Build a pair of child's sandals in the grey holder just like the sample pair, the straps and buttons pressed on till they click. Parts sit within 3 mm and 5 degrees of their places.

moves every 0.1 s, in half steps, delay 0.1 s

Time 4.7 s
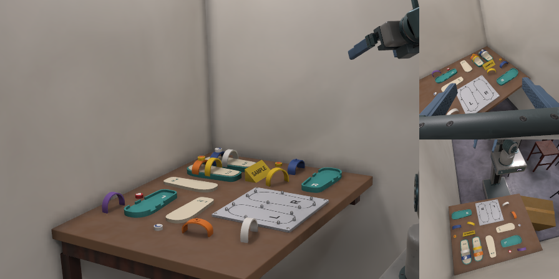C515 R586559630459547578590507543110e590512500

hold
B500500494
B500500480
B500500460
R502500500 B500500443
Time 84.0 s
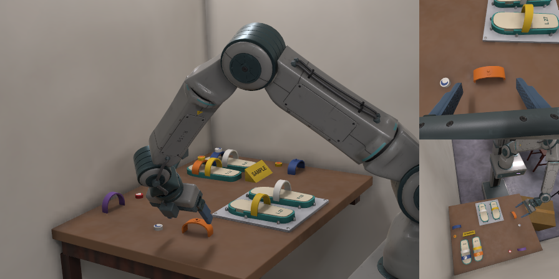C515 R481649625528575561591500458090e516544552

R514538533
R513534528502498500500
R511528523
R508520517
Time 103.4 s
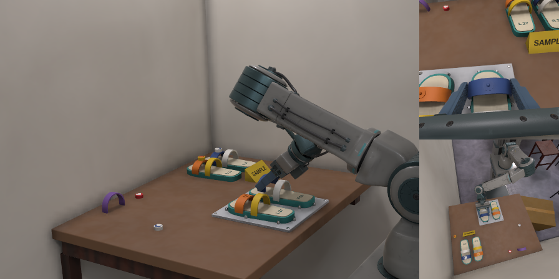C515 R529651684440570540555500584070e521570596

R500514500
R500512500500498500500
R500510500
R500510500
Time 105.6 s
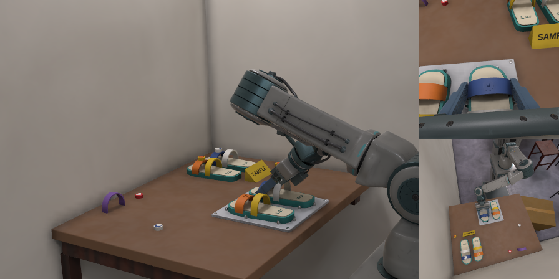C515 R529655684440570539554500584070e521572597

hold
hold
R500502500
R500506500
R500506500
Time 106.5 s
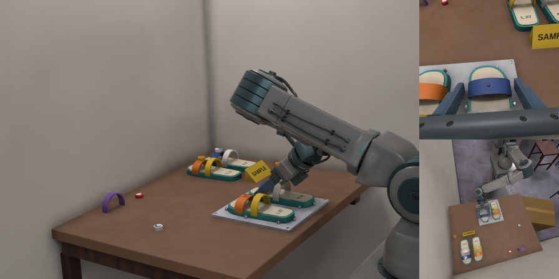C515 R528655684440570539554500584083e521572598

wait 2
R500476500e498488491
R501450504500502500500e500474485
R506430524500510500500e507466489
R512432551501518502500e513472499
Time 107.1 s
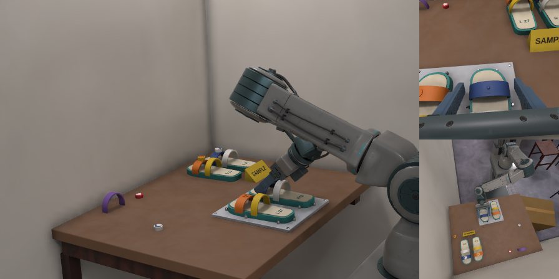C515 R529651685440570539555500584083e521570596

R520450582503528503500e517492515
R526476600503534503460e519514530
R528494608503538503460e519528538
R527500610503540503460e519534540
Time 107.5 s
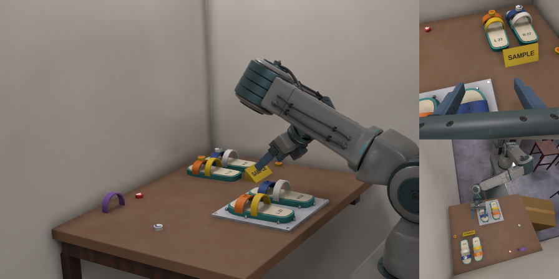C515 R532640699447568550568500573078e524568599

R529504611503540503484e521540540
R529508611505540503500e524546543
R531514611506540501500e528550544
R530518609506538501500e532556545
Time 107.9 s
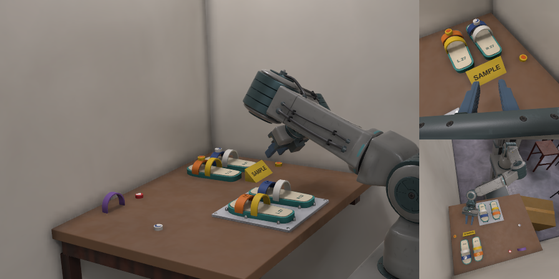C515 R538641722461566564586500552031e529575607

R529528605506538501500e537564549
R529540596506536501500e543570550
R521548570504526501500e537566541
R512550542502516500500
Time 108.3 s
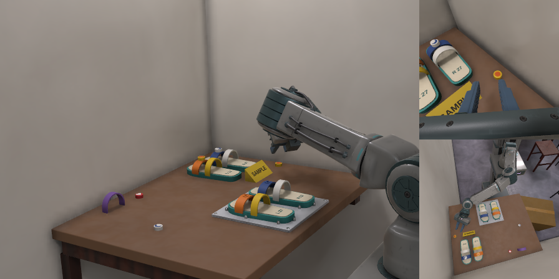C515 R544646743479564574596500528031e536588617

R504534517502508500500
hold
hold
hold
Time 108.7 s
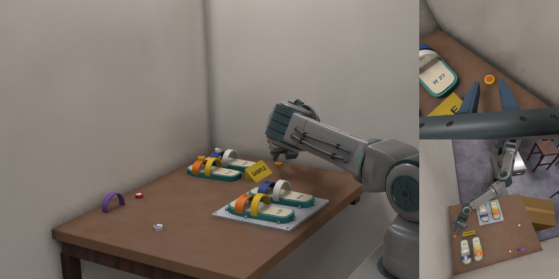C515 R545653749484563576598500521031e540595620

R498510514
R495520528
R495528534
R494526531
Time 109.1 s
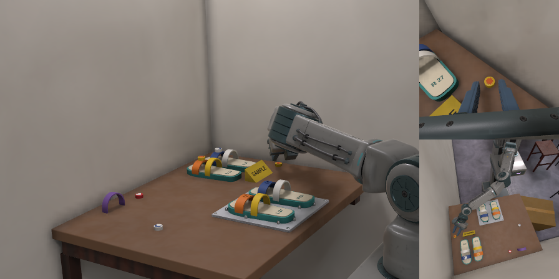C515 R545655751484563576598500521031e543597622

R494518523
R496512515
R498506508
hold
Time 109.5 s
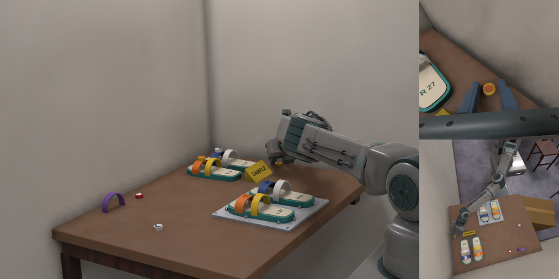C515 R544659756484563576598500521031e550604626

hold
hold
R500500500500500500469
hold
hold
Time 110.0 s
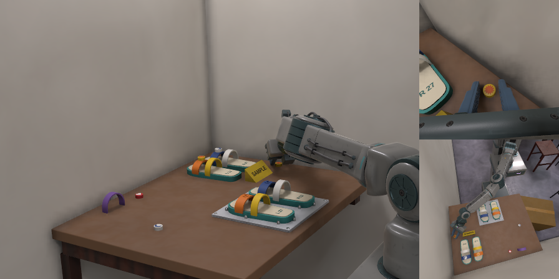C515 R544659757484563576598500521021e550604626

hold
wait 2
R499478496500498500500
R497454489
R489434464500494500500e449440474
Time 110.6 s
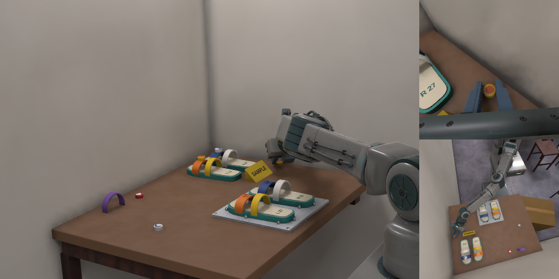C515 R543657756483563576598500521021e550603626

R479436439500490500500e429424455
R471444418500486500500e422418441
R471458406498484500500e428424436
R470470401498484500500e435434434
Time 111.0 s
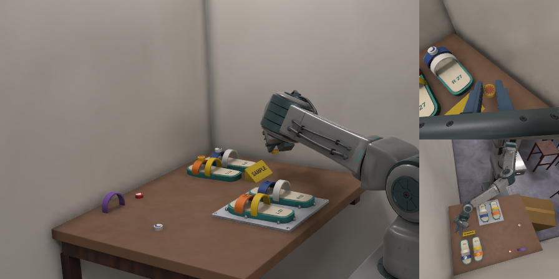C515 R539645744478563575596500529021e537589618

R468478399500484500500e441444433
R467484396500482500500e447450433
R467486396498482500500e453454432
R467490396498482500500e459458434
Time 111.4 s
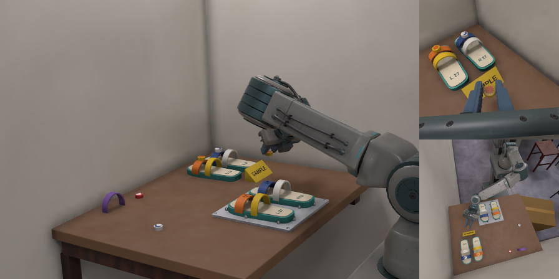C515 R533640723469562572592500540021e525577604

R465494396498482500500e464460433
R465494396500482500500e467464434
R467496396500482500500e470468432
R467498394498482500500e472472433
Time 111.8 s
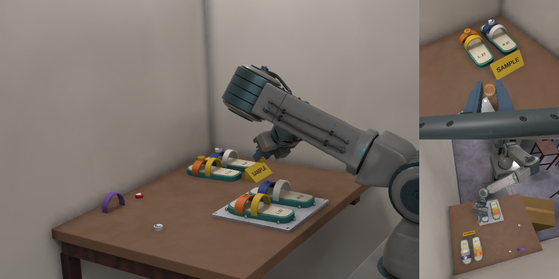C515 R526638702460562567586500551021e517568590

R467500394498482500500e474472431
R465500396498482500500e480472433
R467504396500482500500e482476433
R467508396500482500500e484480434
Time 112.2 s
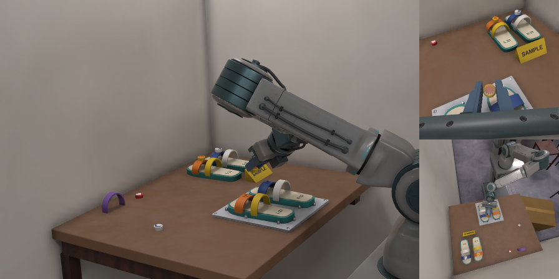C515 R519638680452563561579500561021e512563576

R470514401500482500500e483488438
R476524426498486500500e486500457
R485530455498492500500e487512478
R493524480
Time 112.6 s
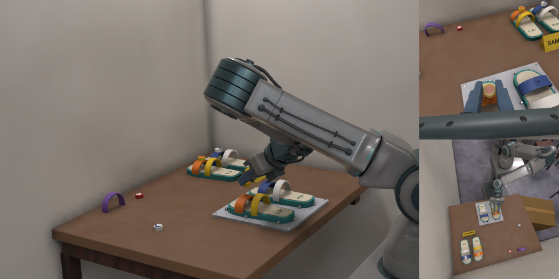C515 R514642662446563556572500569021e508560564

R498510493500498500500
hold
hold
R500504500
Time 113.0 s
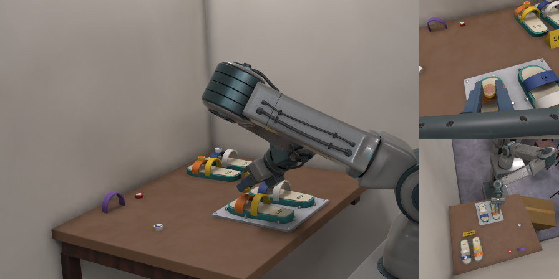C515 R513644661446563555571500570021e507562563

R500508500
R500510502
R500508502
R500506500
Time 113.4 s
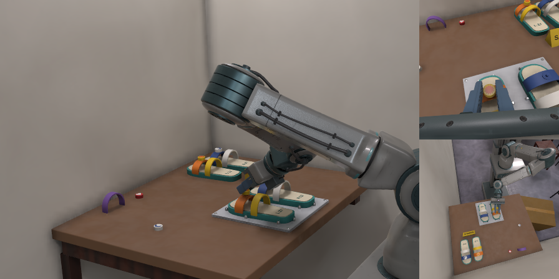C515 R513645661446563555571500570021e507563564

R500506500
R500506500
R500506500
hold
